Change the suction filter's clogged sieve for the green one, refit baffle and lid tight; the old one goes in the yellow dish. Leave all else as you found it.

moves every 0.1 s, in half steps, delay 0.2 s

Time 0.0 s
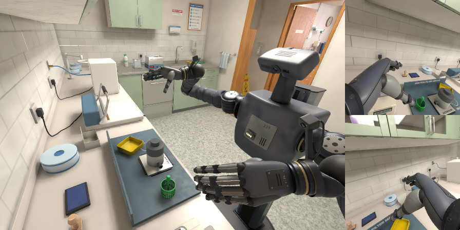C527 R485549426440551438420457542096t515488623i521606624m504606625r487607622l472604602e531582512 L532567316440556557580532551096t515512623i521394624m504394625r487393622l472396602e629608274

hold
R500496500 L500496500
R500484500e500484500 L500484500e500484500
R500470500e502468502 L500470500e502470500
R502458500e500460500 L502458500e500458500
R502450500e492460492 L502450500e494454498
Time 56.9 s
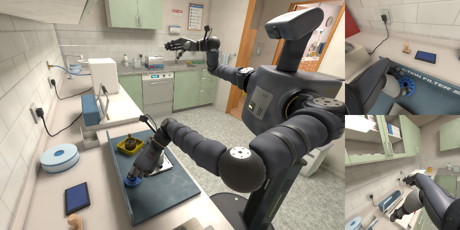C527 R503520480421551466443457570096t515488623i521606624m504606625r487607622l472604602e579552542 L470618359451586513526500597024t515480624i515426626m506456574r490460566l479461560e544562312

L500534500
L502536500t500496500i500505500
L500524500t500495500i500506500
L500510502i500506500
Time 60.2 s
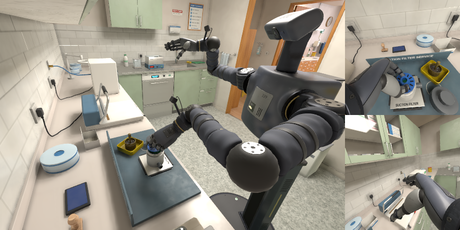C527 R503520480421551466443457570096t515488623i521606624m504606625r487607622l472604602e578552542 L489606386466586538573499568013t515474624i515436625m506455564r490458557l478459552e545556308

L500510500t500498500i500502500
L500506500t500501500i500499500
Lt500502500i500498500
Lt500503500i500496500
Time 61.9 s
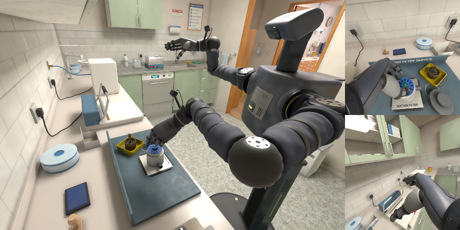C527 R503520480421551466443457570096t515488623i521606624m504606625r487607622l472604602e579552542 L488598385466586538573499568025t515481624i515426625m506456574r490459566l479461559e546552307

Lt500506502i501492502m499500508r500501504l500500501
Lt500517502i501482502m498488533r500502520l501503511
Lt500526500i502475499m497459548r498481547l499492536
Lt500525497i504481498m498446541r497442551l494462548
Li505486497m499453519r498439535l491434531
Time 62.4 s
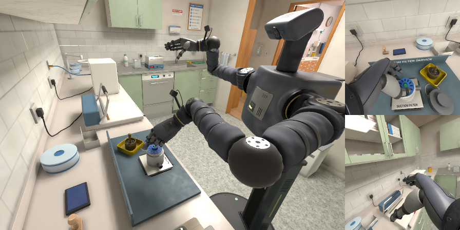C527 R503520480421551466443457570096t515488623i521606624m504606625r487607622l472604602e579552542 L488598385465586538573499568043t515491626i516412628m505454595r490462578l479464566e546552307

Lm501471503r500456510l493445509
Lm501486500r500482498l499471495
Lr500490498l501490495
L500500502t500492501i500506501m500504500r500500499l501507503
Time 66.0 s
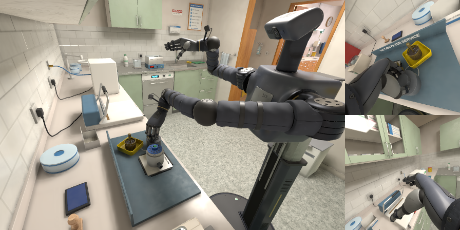C527 R503520480421551466443457570096t515488623i521606624m504606625r487607622l472604602e579552542 L482617420500600500553500585031t516476624i521430625m504430626r488436622l472434609e535557372

L505418474500464500500
L507420456500456500500
L511430440500454500500e495444472
L512444424500452500500e497420458
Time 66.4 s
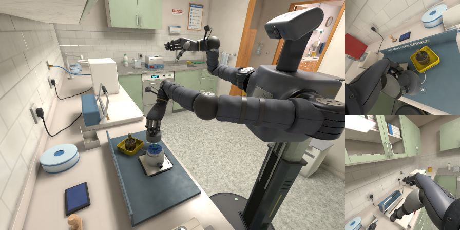C527 R503520480421551466443457570096t515488623i521606624m504606625r487607622l472604602e579552542 L483602416500600500536500593031t515476624i521430625m504430626r488437622l473435609e535549371

L514456414500452498500e501422450
L514472410500452498500e501446446
L514486412500456500500e501462442
L513500430500470500500e501478448
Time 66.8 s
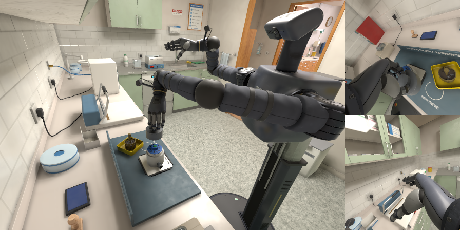C527 R503520480421551466443457570096t515488623i521606624m504606625r487607622l472604602e579552542 L486591399500600500500500600031t515476624i521430625m504430626r488437622l473435609e534534360

L507510454500484498500e501488468
L504510478500492498500e502492488
L502504494e502490500
hold
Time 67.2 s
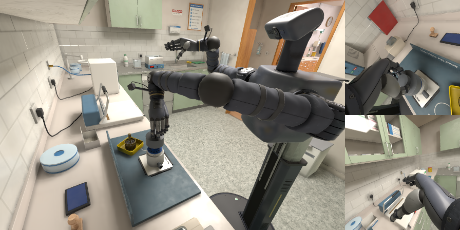C527 R503519480421551466443457570096t515488623i521606624m504606625r487607622l472604602e579552542 L488591386500600500480500598031t515476624i521430625m504430626r488437622l473435609e535531352

hold
hold
L500516500
L500532502
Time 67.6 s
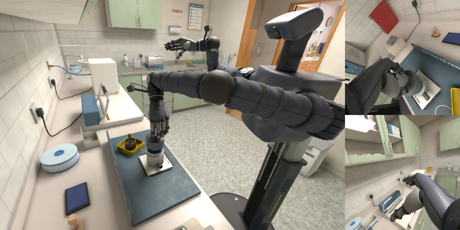C527 R503520480421551466443457570096t515488623i521606624m504606625r487607622l472604602e579552542 L488591386500600500480500598031t515476624i521430625m504430626r488437622l473435609e535530352

L500532502
L500522502
L500518500
L500516498500502500500t501472491m501512496
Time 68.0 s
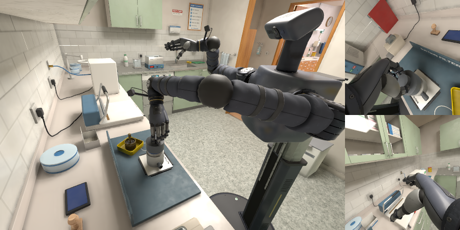C527 R503520480421551466443457570096t515488623i521606624m504606625r487607622l472604602e579552542 L488597386500600500480500598031t515476624i521430625m504430626r488437622l473435609e534533353

L500510500500516500500
L502504498500532500500
L502504498500552500500e505476474
L500504500500568500500
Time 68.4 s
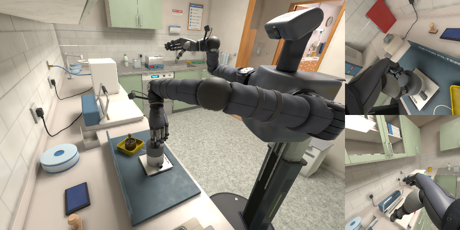C527 R503520481421551466443457570096t515488623i521606624m504606625r487607622l472604602e579552542 L488600386500600500492500600031t515477624i521431625m504431625r488437622l473435609e534533351

L502504500500586500500
L502504498500600498500e517468432
L502504498500606498500
L504504498500606500500e524480416
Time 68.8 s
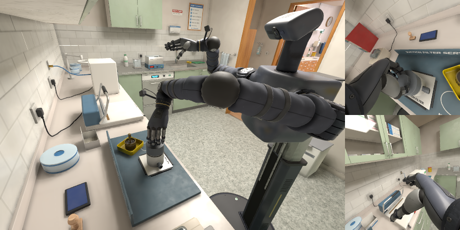C527 R503519481421551466443457570096t515488623i521606624m504606625r487607622l472604602e579552542 L488600387500600500552500586031t515477624i521431625m504431625r488437622l473435609e536527340

L504504498500606500500
L504504498500606500500e534498407
L504504496500608498500
L504504496500606498500e536512421
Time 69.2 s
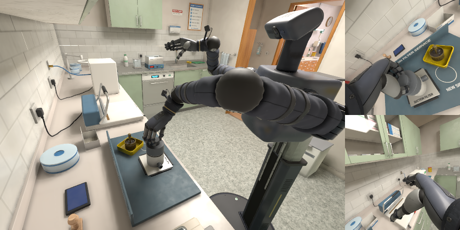C527 R503520480421551466443457570096t515488623i521606624m504606625r487607622l472604602e579552542 L488600387500600500595500532031t515477624i521431625m504431625r488437622l473435609e542524322

L504504496500592500500e531502443
L504504496500578500500
L504504494500572500500e515510470
L502504494502568500500
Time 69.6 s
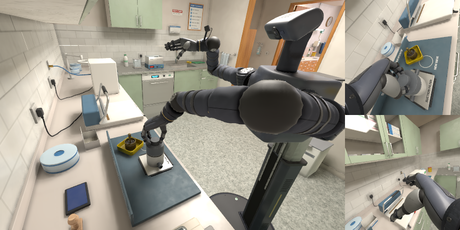C527 R503519480421551466443457570096t515488623i521606624m504606625r487607622l472604602e579552542 L489600387500600499592500461031t516477624i521431625m504430625r488437622l473435609e548525310

L502504496502564500500
L502502496500562500500e498576476
L500502496500568500500e492600484
L500502494500576498500e484608502
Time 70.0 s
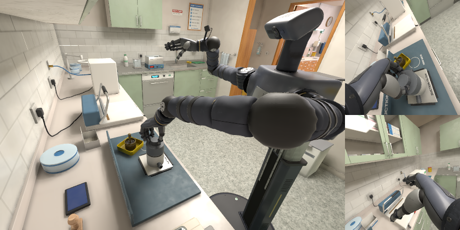C527 R503520480421551466443457570096t515488623i521606624m504606625r487607622l472604602e579552542 L489600387499600500557500418031t515477624i521431625m504430626r488437622l473435609e549535305

L500504494500582498500e477586526
Re498500498 L500504494500590500500
L500504494500600500500
L498504494498606498500
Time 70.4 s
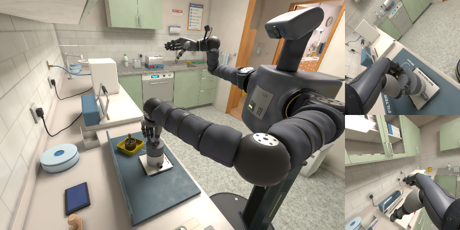C527 R503520480421551466443457570096t515488623i521606624m504606625r487607622l472604602e579552542 L489600387500600500508500400031t515477624i521431625m504430626r488437622l473435609e544552310

L498504494498604498500t500478494i500513497m501509497
L498502496500584500500t500493499i500505499m500503499
L498502496500558500500t500501500i500499500m500499500r500499500l500499500
L500502496498530500500t500502500i499498500m500498500r500497500l500497500
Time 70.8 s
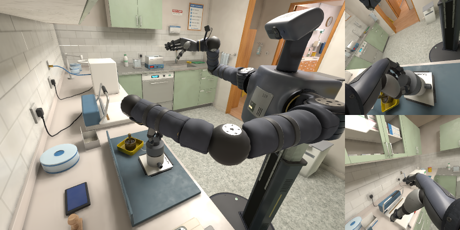C527 R503520481421551466443457570096t515488623i521606624m504606625r487607622l472604602e579552542 L489600386500600501433501426032t515477624i521431625m504430626r488437622l473435609e536554330

L500502498498510500500t500503500i500497500m500497500r500496500l500496500
Lt500504500i500496500m500496500r500495500l500495500
Lt500507500i500492500m500493500r500486500l500488500
Lt500505500i500495500m500495500r500489500
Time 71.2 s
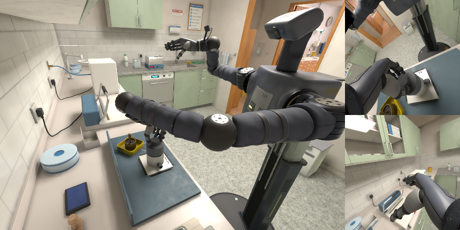C527 R503520480421551466443457570096t515488623i521606624m504606625r487607622l472604602e579552542 L489600386500600501423500436039t515480624i521427625m504426626r488433622l473431609e534554334

Lr500491500l500491500
hold
L500500498500484500500
L500500498500454500500e515502446
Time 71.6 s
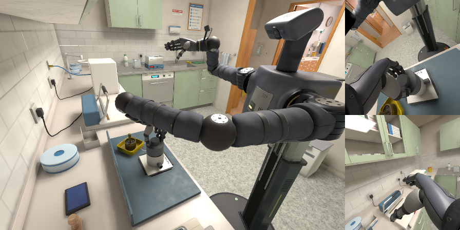C527 R503519480421551466443457570096t515488623i521606624m504606625r487607622l472604602e579552542 L489600386500600500423500436049t515485624i521422625m504421626r488422622l473420609e534554334

L502500498500426500500t500499500
L502498500500404500500e540500399
L502498500500394500500
L502498502502394502500e546482413
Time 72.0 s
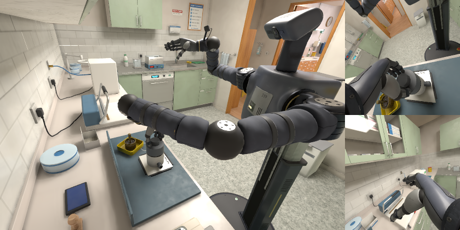C527 R503520480421551466443457570096t515488623i521606624m504606625r487607622l472604602e579552542 L489601386500600499455499411048t515485624i521422625m504421626r488422622l473419609e540554319

Re498502500 L502498504502402502500e541460431
L502498504502414502500
L500500502502424500500
L498498502502428500500
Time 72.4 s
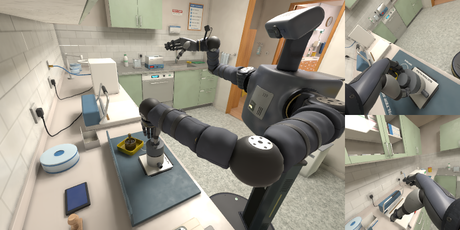C527 R503520480421551466443457570096t515488623i521606624m504606625r487607622l472604602e579552542 L489600386500600499537499407048t515485624i521422625m504421626r488422622l473419609e548547304

L500498500502428500500e506446500
L502498502500428500500
L500500502500426500500
L498500502500420500500e483480530
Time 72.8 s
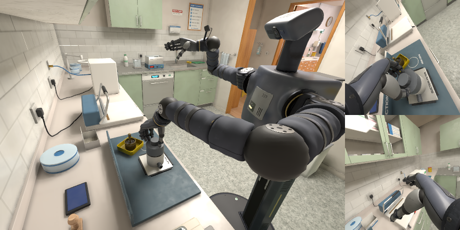C527 R503519480421551466443457570096t515488623i521606624m504606625r487607622l472604602e579552542 L489600386500600500575500434048t515485624i521422625m504421626r488422622l473419609e549537304

L498500502500414500500
L496498500500404500500e465484565
L496498500500394500500
L498498502500390500500
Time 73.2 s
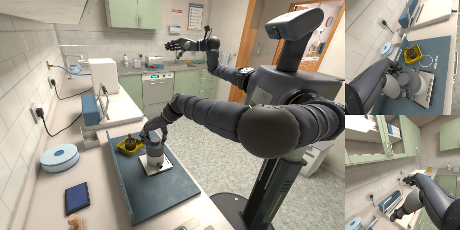C527 R503520480421551466443457570096t515488623i521606624m504606625r487607622l472604602e579552542 L489600386500600500600500491048t515485624i521422625m504421626r488422622l473419609e544534313

L500500502500390500500e462506595
L500500500498390500500
L500500498498390498500e474520591
L502502500500390498500e482508590
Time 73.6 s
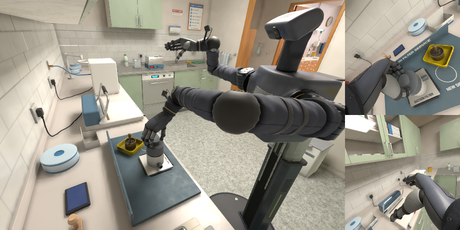C527 R503519480421551466443457570096t515488623i521606624m504606625r487607622l472604602e579552542 L488600386499600501574500567048t515485624i521422625m504421626r488422622l473419609e536535332

L502502500500392498500t500498500i500503500m500503499r500503500l500502500e492488588
L500498500500410500500t500495500i500505500m500506499r500505500l500505500e497484572
L500498500500436500500i500505500r500505500e499494550
L502500498500466500500t500496500i500505500m500505500r500506500l500505500
